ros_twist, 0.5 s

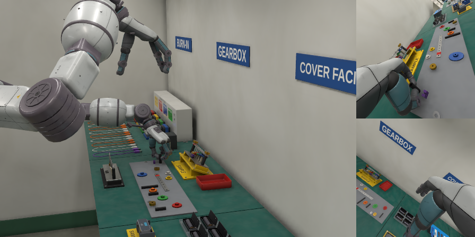R 630 -289 539, 0 0 -100, 100 0 0, 119, tips 21 -14 152, 30 130 154, 6 130 155. L 868 322 23, 4 -7 -100, -53 84 -9, 2, tips 24 -41 133, 27 -71 135, 9 -55 92. Base. Camera 266 -1655 691, 32 92 -22, 94 -34 -2

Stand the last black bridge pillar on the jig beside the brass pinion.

right_twist: {linear: {x: 0.000, y: 0.000, z: 0.000}, angular: {x: 0.00, y: 0.00, z: 0.00}}
right_gripper: {position: 0.119}
right_thumb: {thumb_x: 0.000, thumb_y: 0.000, thumb_z: 0.000}
right_index: {index_x: 0.000, index_y: 0.000, index_z: 0.000}
right_middle: {middle_x: 0.000, middle_y: 0.000, middle_z: 0.000}
left_twist: {linear: {x: -0.010, y: 0.001, z: 0.031}, angular: {x: 0.00, y: 0.00, z: 0.03}}
left_gripper: {position: 0.000}
left_thumb: {thumb_x: 0.000, thumb_y: -0.003, thumb_z: 0.001}
left_index: {index_x: 0.001, index_y: 0.006, index_z: -0.001}
left_middle: {middle_x: 0.000, middle_y: 0.000, middle_z: -0.011}
cmd_vel: {linear: {x: 0.000, y: 0.000}, angular: {z: 0.000}}
